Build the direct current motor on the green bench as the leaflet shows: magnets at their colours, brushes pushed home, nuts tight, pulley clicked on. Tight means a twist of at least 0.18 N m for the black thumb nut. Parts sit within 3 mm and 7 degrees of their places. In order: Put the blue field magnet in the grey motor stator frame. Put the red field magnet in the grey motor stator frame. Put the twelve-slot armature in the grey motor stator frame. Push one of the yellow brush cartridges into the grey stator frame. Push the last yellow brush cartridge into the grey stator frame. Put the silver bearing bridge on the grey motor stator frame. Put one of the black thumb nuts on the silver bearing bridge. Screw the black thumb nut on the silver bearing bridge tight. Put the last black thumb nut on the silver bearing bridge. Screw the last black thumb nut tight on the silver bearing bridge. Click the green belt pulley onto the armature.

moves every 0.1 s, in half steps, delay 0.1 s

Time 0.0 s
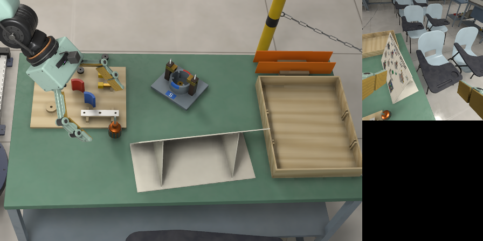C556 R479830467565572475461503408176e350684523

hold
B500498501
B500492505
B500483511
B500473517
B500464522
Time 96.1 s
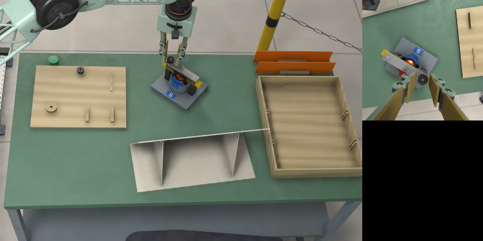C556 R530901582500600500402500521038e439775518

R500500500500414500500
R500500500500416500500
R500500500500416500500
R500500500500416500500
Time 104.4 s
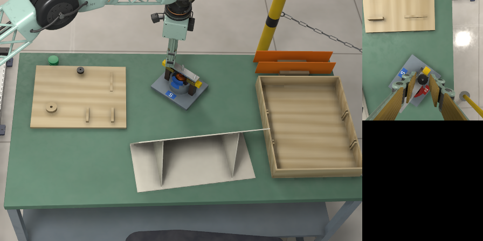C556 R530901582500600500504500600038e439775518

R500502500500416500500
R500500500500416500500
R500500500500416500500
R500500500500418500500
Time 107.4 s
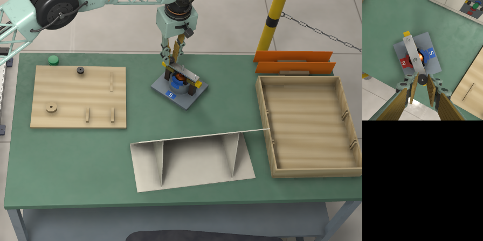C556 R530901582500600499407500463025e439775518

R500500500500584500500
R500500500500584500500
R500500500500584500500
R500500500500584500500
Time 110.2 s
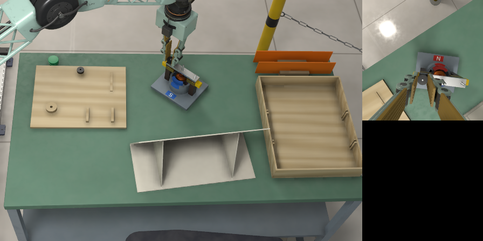C556 R530901582500600501577500436025e439774518

R501500498500506500500
hold
R501500498500500500514
R500500500500498500512
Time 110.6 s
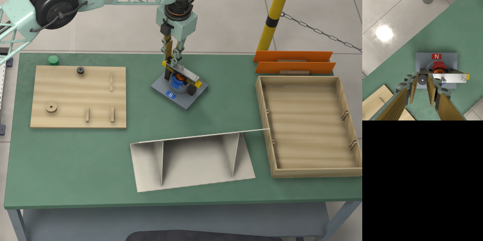C556 R530901582500600500573500432025e439774518

hold
R500500500500500500500
R500500500
R500500500500476500500
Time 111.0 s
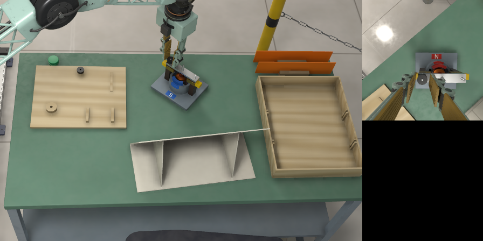C556 R530901581500600500573500432038e439774518

R500500500500442500500
R500500500500422500500
R500500500500416500500
R500500500500416500500
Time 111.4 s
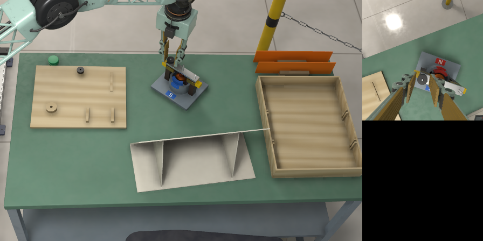C556 R530901582500600501594500466038e439774518

R500500500500416500500
R500500500500416500500
R500500500500416500500
R500500500500416500500
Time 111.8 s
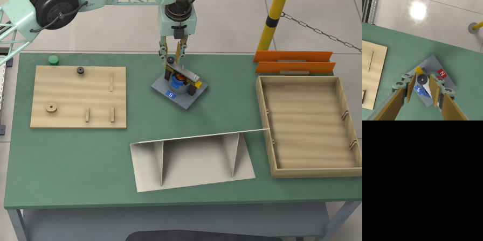C556 R530901582500600501597500526038e439775518

R500500500500416500500
R500500500500416500500
R500502500500416500500
R500500500500416500500
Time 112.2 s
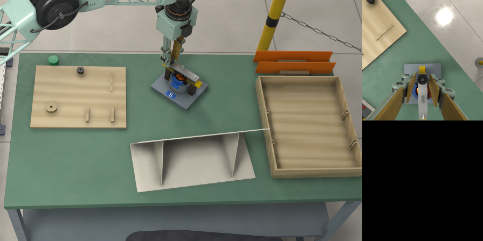C556 R530901582500600500564500577038e439775518

R500500500500418500500
R500500500500418500500
R500500500500416500500
R500500500500416500500
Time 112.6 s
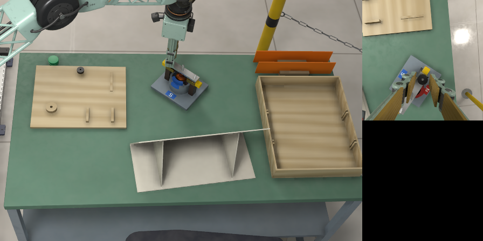C556 R530901582499600500510500600038e439775518

R500500500500416500500
R500500500500416500500
R500500500500416500500
R500498500500416500500
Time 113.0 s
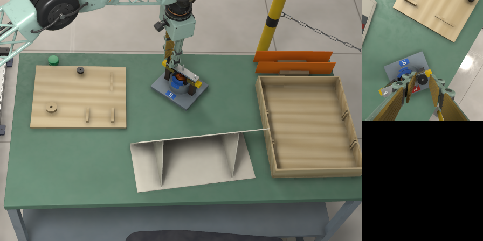C556 R530901582499600500458500591038e439776518

R500500500500418500500
R500502500500418500500
R500500500500416500500
R500500500500416500500
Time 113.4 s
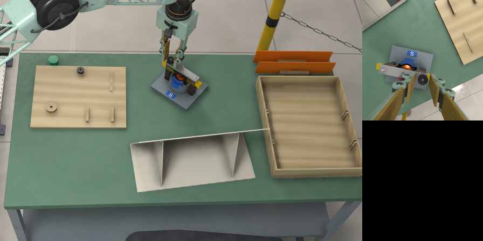C556 R530901582499600500410500544038e439776518

R500500500500416500500
R500500500500416500500
R500500500500416500500
R500500500500418500500
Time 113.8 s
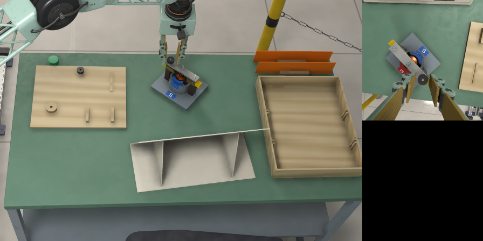C556 R530901582500600499401500485038e439776519

R500500500500416500500
R500500500502416501500
R500500500502434501500
R500500500500468500500
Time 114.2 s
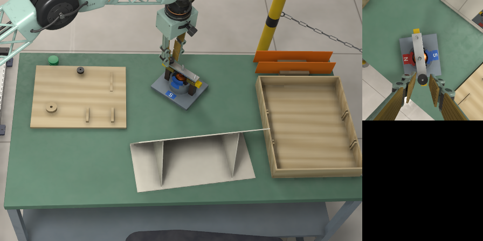C556 R530901582500600500426500432038e439775518

R500500500500492500500
hold
hold
R500500500500500500478
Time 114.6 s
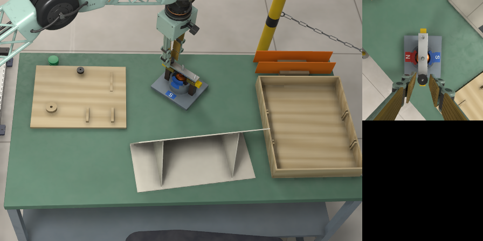C556 R530901581500600500432500427038e439775518

hold
hold
hold
hold
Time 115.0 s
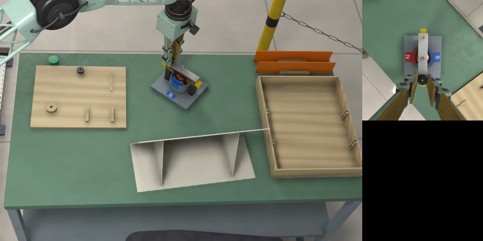C556 R530901581500600500432500427026e439775518

hold
R500500500500520500500
R500500500500552500500
R500500500500576500500
R500500500500584500500
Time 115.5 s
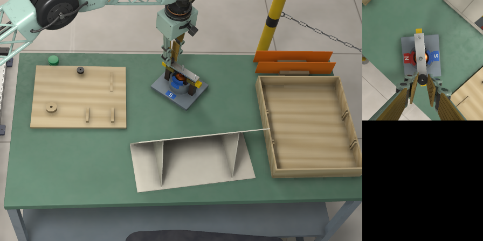C556 R530901581500600500421500438025e439775518

R500500500500586500500
R500500500500586500500
R500500500500586500500
R500500500500586500500
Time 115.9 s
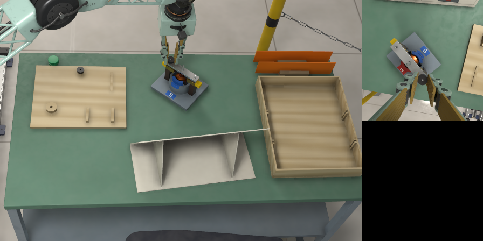C556 R530901581500600500401500488025e439775518

R500500500500586500500
R502500501500584500500
R502500501500584500500
R502500501500586500500
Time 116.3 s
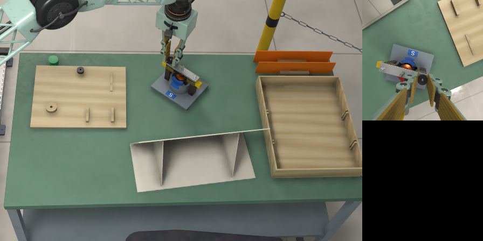C556 R529901581500600500412500547025e439775518

R502500501500586500500
R502500501500586500500
R502500501500586500500
R502500501500586500500
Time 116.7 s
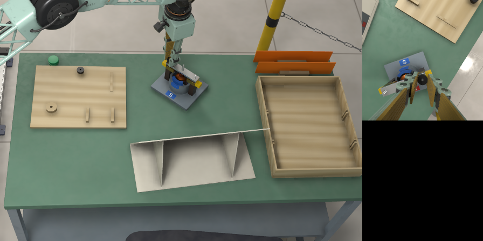C556 R529901582500600500462500593025e439775518

R502500501500586500500
R502500501500584500500
R503500499500586500500
R503500499500586500500
